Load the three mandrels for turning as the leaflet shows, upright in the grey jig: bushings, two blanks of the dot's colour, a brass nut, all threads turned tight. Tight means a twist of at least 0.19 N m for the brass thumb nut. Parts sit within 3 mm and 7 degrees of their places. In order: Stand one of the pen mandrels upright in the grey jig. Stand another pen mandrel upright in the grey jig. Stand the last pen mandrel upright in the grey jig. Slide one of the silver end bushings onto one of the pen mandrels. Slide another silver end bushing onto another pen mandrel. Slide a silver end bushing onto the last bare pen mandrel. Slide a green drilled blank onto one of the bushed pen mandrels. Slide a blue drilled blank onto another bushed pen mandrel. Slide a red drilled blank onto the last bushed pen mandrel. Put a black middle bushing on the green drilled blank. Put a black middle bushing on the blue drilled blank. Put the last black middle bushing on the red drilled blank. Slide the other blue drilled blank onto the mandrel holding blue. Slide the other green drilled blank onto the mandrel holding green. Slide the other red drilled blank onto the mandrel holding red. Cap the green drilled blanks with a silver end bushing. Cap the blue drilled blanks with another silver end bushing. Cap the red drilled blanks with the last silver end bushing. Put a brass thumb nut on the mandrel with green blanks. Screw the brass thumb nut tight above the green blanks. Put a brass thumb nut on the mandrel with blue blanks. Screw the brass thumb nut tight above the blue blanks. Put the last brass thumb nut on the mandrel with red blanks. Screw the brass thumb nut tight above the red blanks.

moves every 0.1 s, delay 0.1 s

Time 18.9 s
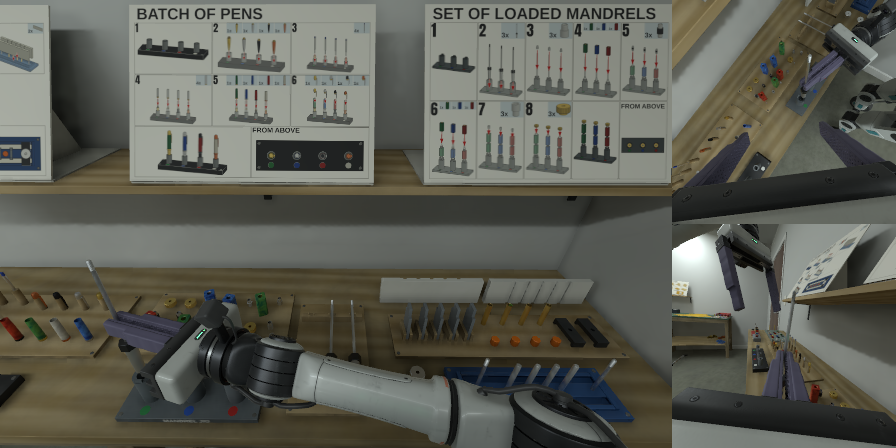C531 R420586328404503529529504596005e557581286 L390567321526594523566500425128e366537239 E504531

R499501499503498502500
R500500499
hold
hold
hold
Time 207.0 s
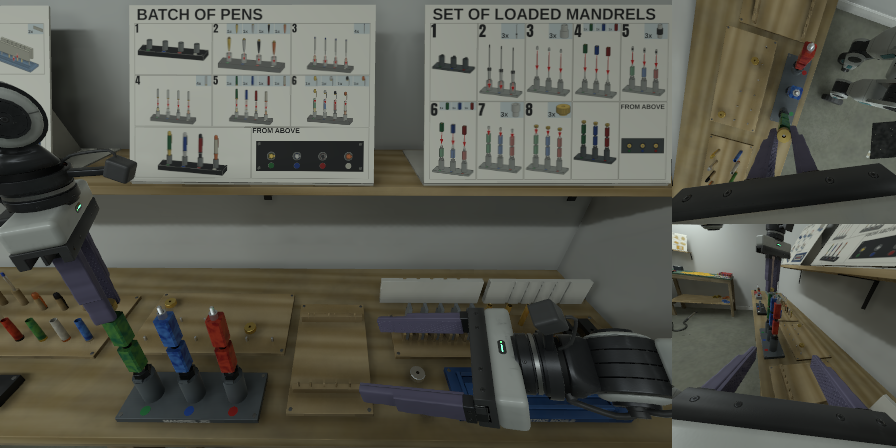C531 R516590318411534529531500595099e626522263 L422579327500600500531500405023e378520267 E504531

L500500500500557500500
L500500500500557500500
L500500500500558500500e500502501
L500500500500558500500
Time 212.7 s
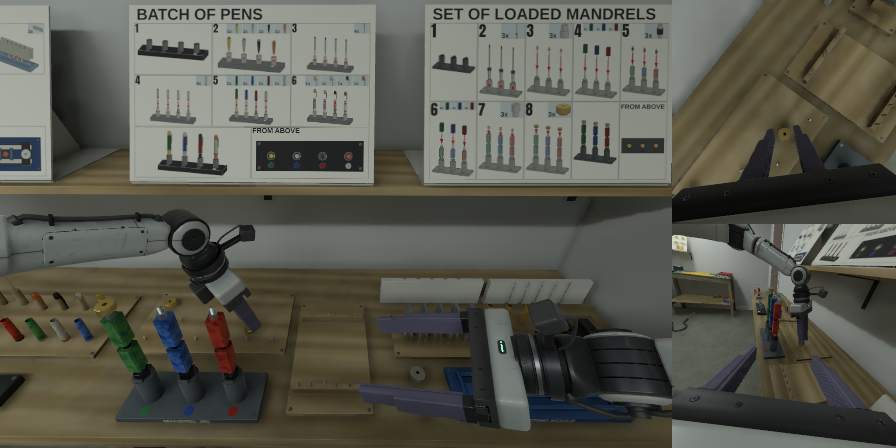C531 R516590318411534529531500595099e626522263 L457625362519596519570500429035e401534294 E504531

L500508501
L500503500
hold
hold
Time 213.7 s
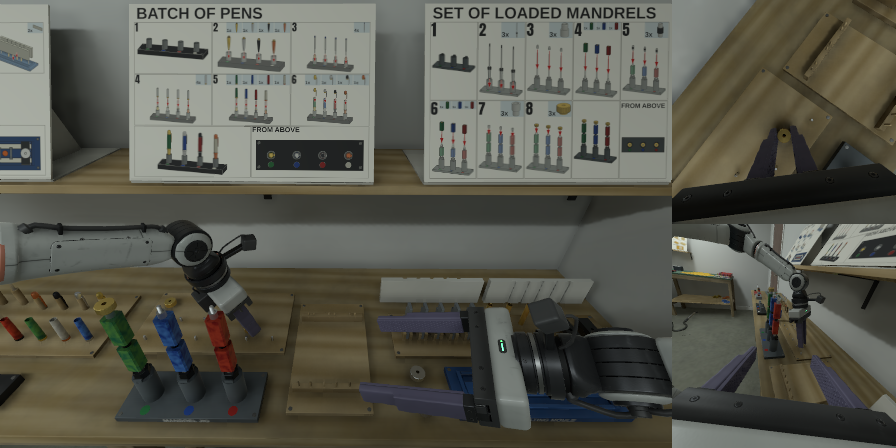C531 R516589318411534529531500595099e626522263 L457628362520596520570500429023e401534294 E504531

L491451482e479476481
L489448477e478473477
L488449474
L488450472
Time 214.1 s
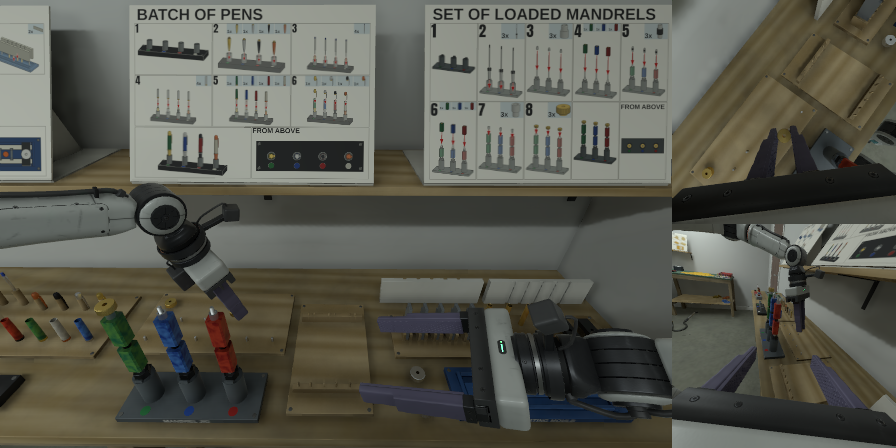C531 R516590318411534529531500595099e626522263 L454608356520596521570501429023e393525287 E504531

L488449472
L487450471
L486453470e483489473
L486459469e485491474
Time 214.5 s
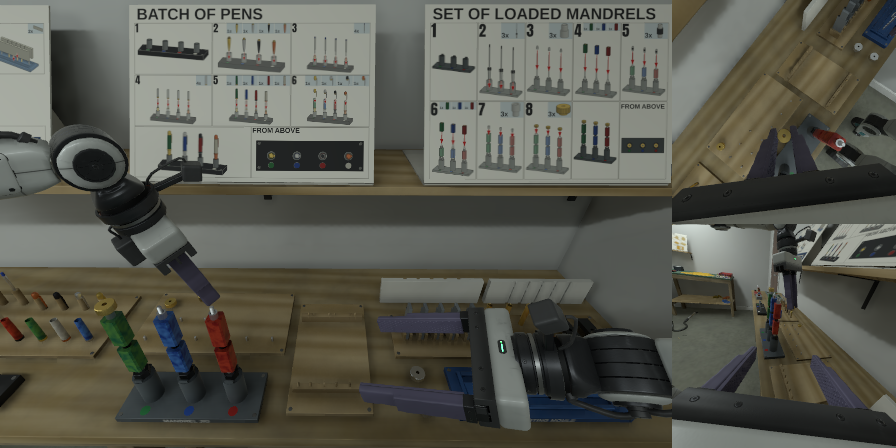C531 R516590318411534529531500595099e626522263 L448586343520596520570501429023e384519275 E504531

L486466469e486496476
L489480473e488502480
L492493479e491505486
L495499488e495503492
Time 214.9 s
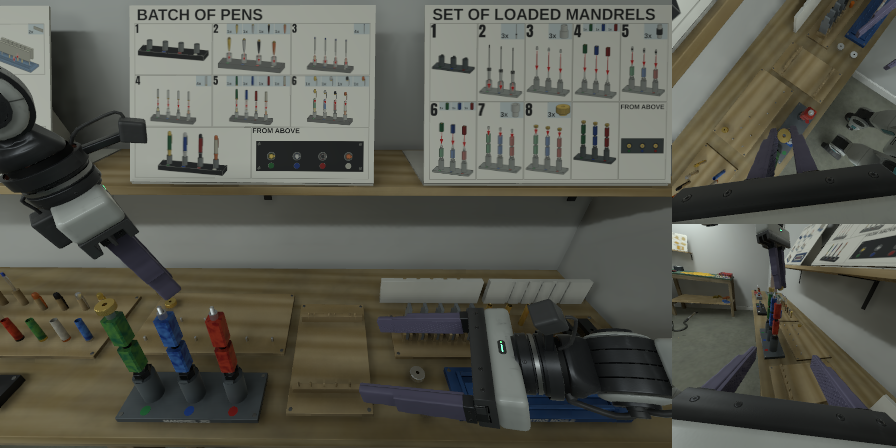C531 R516590318411534529531500595099e626522263 L443571331520596521570501429023e377517264 E504531

hold
hold
hold
hold
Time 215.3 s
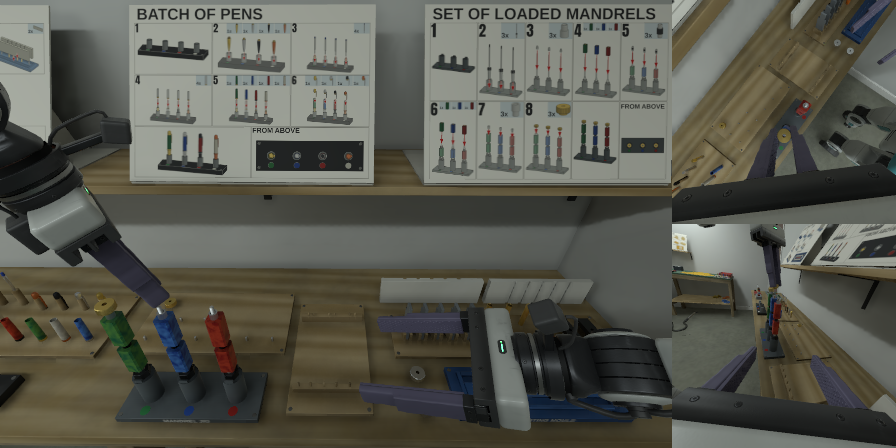C531 R516590318411534529531500595099e626522263 L441571328520596520570500429023e376518262 E504531

L500505500
L500509499
L500510499
L501509500
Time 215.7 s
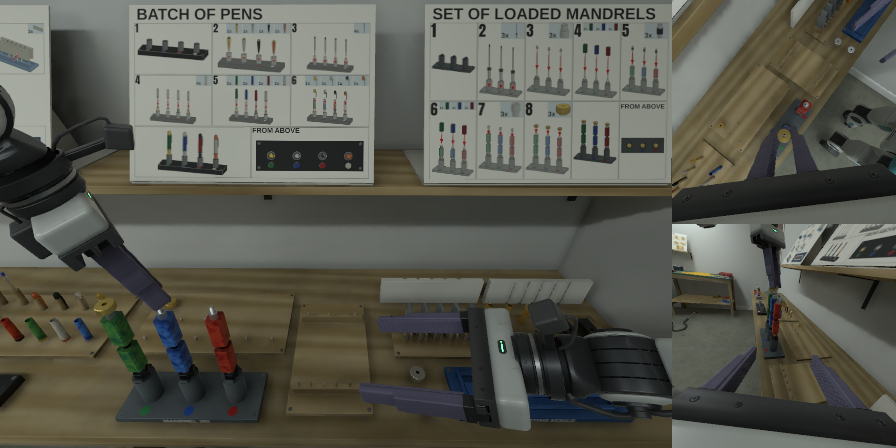C531 R516590318411534529531500595099e626522263 L441573328519596519570500429023e375519262 E504531

L501506500
L500502500
hold
hold
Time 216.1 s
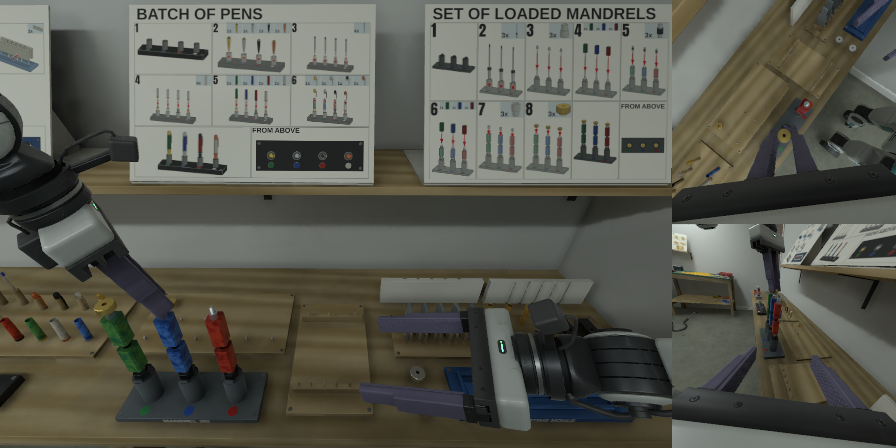C531 R516590318411534529531500595099e626522263 L442576328519596520570500429023e375520262 E504531

L500501500
L500503500500500500511
hold
hold
hold
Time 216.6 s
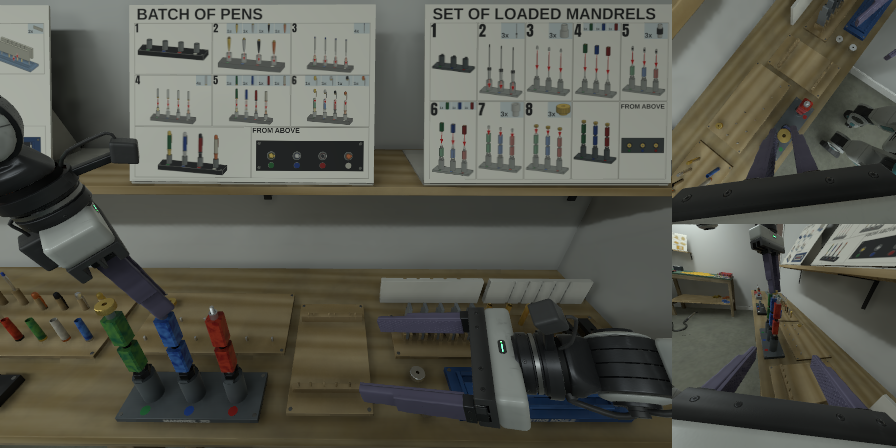C531 R516590318411534529531500595099e626522263 L442576328519596520570500429024e375520262 E504531

L500500500499499500500
L500500500498496501500
L500501500497493503500
L499502500495489505500
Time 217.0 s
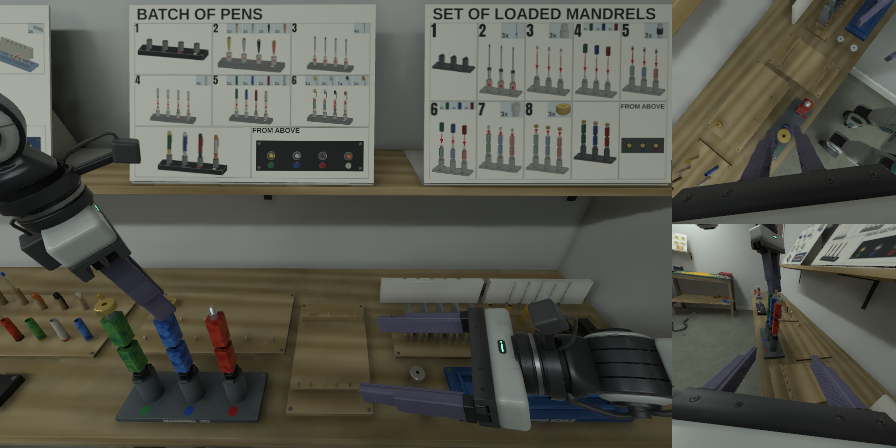C531 R516590318411534529531500595099e626522263 L442576328519596519572500430034e376519263 E504531

L499502500492485506500
L499502499491483506500
L499502499492483506500
L499502499493486504500e514489513
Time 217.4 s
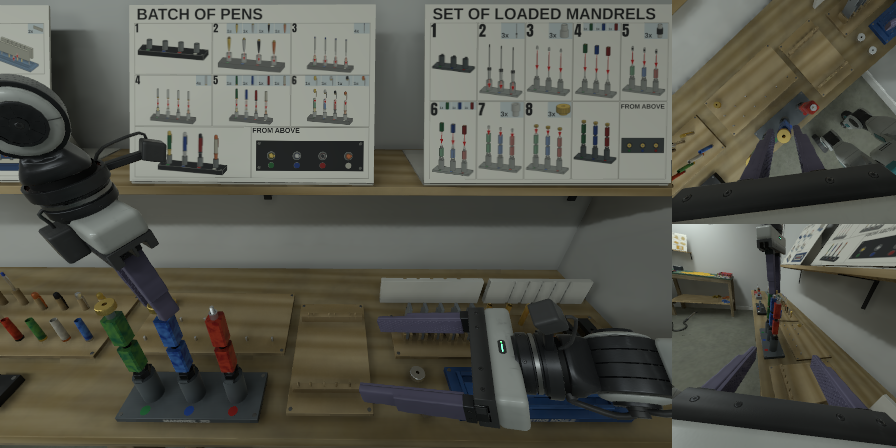C531 R516590318411534529531500595099e626522263 L441577327507599511585500447034e381515269 E504531

L499501499493489503500
L499501500495491502500
L500501499496493502477
hold
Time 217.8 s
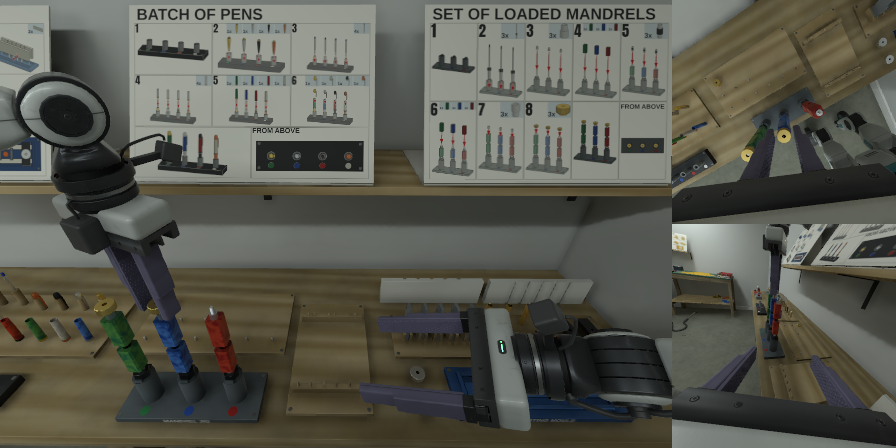C531 R516590318411534529531500595099e626522263 L441578327501600502593500463034e386511274 E504531

hold
hold
hold
hold
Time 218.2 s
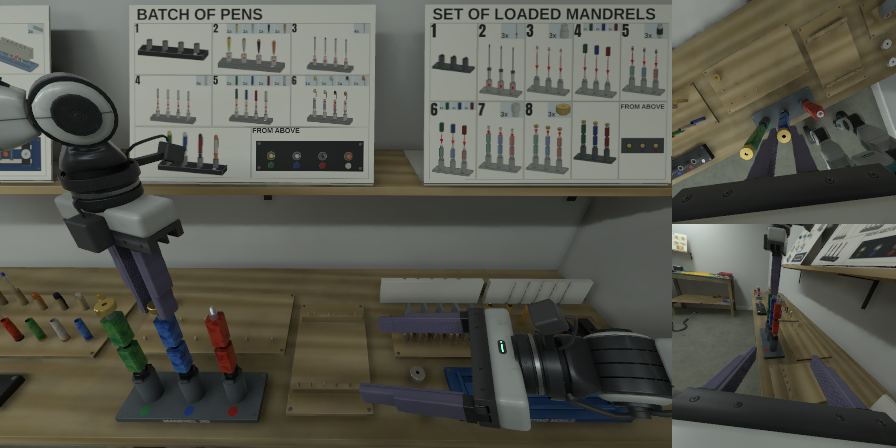C531 R516590318411534529531500595099e626522263 L441578327500600500594500466023e387511275 E504531

L500500500500504500500
L500501500500524500500
L500501500500546500500e499504501
L500501500500557500500
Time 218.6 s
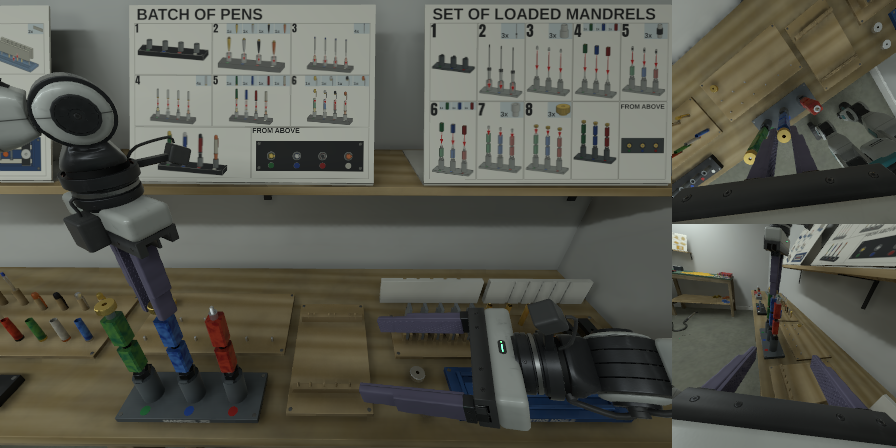C531 R516590318411534529531500595099e626522263 L441578327500600500583500444023e387511275 E504531

L500502500500559500500
L500501500500558500500e498506501
L500501500500558500500
L500501500500559500500e499504501
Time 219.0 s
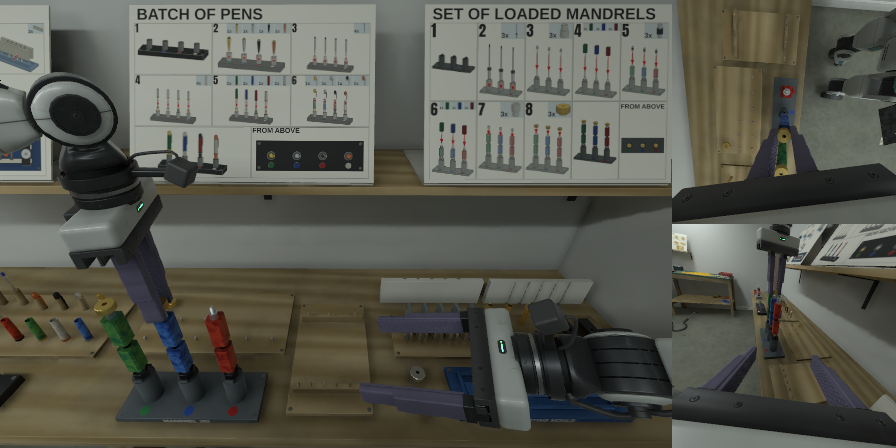C531 R516590318411534529531500595099e626522263 L441578327500600500520500402023e386514276 E504531

L500501500500559500500
L500501500500558500500
L500501500500558500500e499505501
L500502500500559500500
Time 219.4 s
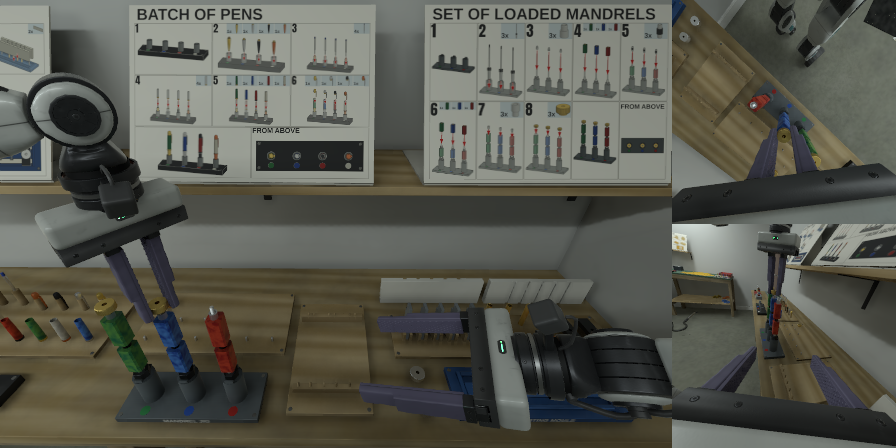C531 R516590318411534529531500595099e626522263 L441578327500600500429500429023e386516276 E504531

L500502500500559500500e499504501
L500501500500558500500
L500501500500558500500
L500501500500559500500e500504501
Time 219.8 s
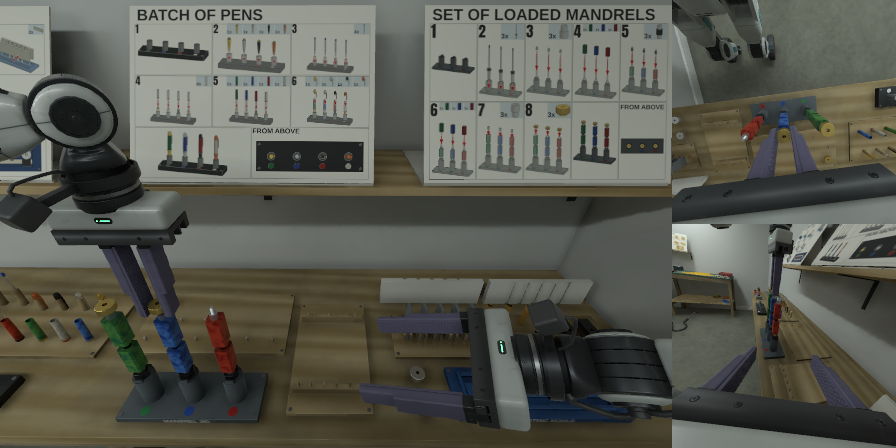C531 R516590318411534529531500595099e626523263 L441578327500600500401500510023e385518277 E504531

L500501500500555500500
L500501500499534500500
hold
L500501500500502500500
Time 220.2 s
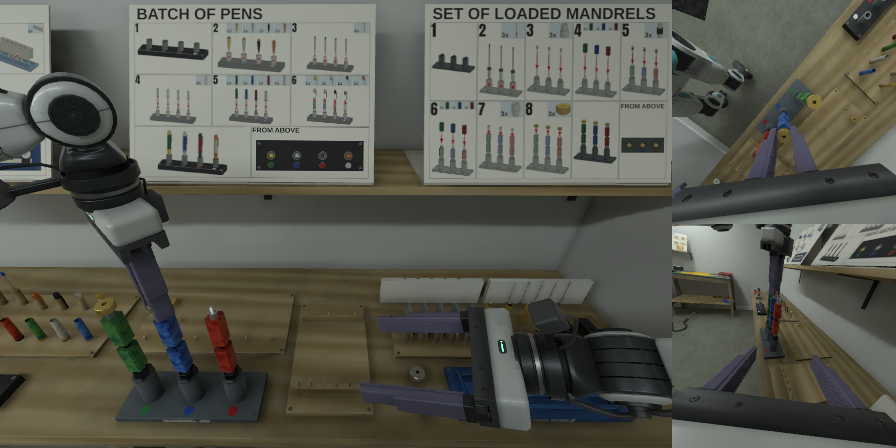C531 R516589318411534529531500595099e626522263 L441578327500600500425500566023e385520277 E504531

hold
hold
L500501500500499500510
hold
hold
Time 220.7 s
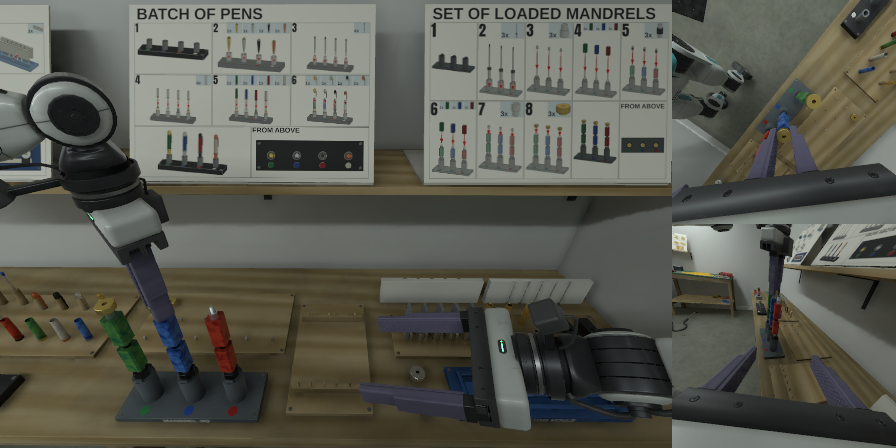C531 R516589318411534529531500595099e626522263 L441578327500600500426500568023e385520277 E504531

hold
L500500501500496500500
L500500501500476500500
L500499500500454500500e500495498
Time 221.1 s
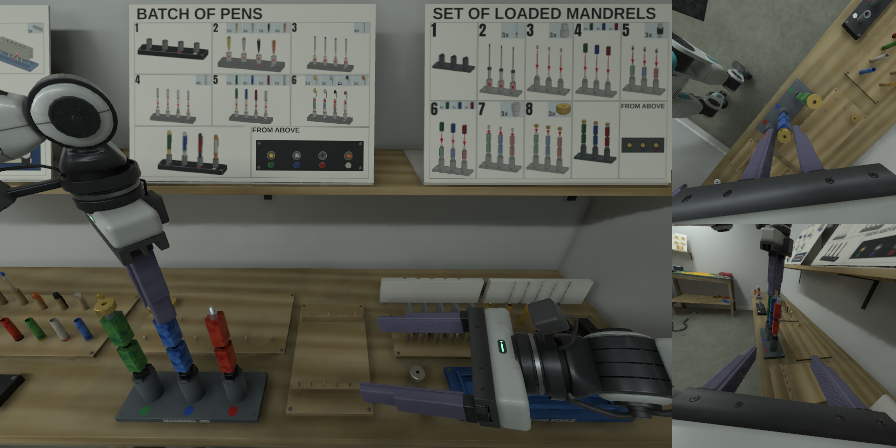C531 R516589318411534529531500595099e626522263 L441578327500600500425500566033e385520277 E504531

L500499500500445500500
L500499500500443499500e500494498
L500500500500443499500
L500500500500443500500
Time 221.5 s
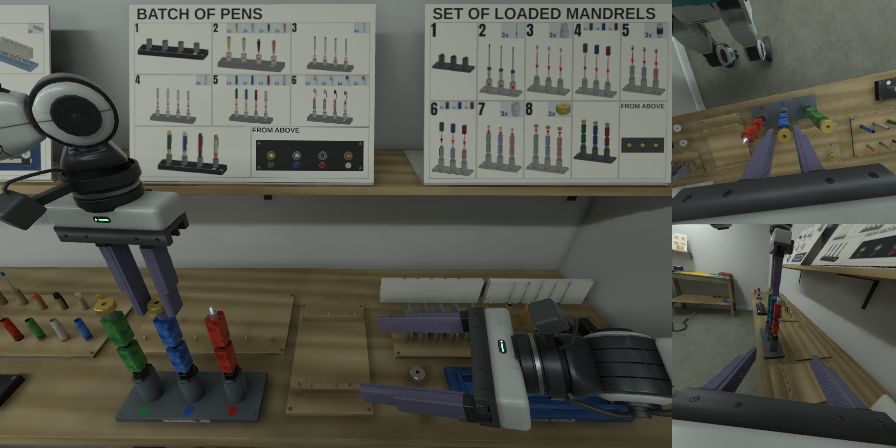C531 R516590318411534529531500595099e625522263 L441578327500600500400500495033e385518277 E504531

L500501500500443500500e502494499
L500500500500443500500
L500499500500443500500
L500500499500442500500e502494499
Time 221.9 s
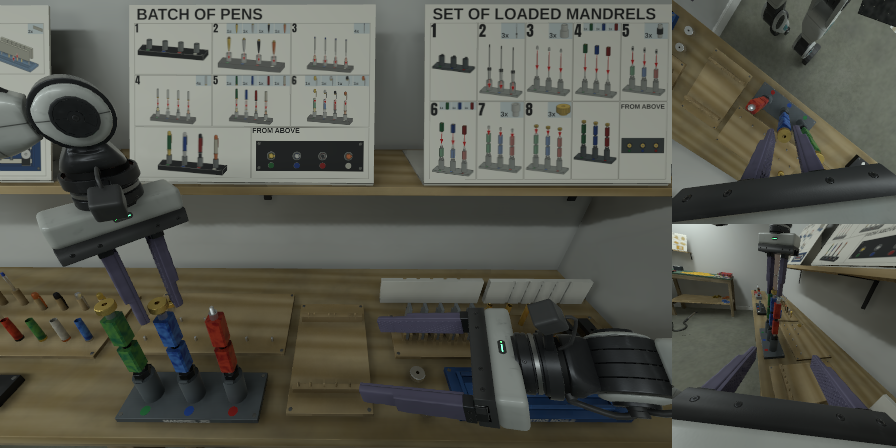C531 R516590318411534529531500595099e626522263 L441578327500600500430500428033e385516276 E504531

L500500500500442500500
L500500500500443500500
L500500500499443500500e502493499
L500500500499443500500
